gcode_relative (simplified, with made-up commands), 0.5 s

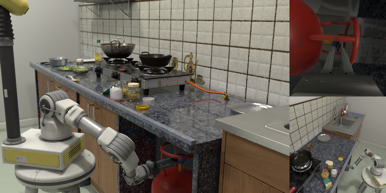R 353 -438 555, 81 -59 0, -1 -1 100, 20. Camera -1201 -684 1276, 95 23 -23, 24 -97 1

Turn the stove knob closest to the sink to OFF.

G91 G1 X-32.9 Y23.9 Z0.4 A-0.3 B0.4 C0.0 S19.9
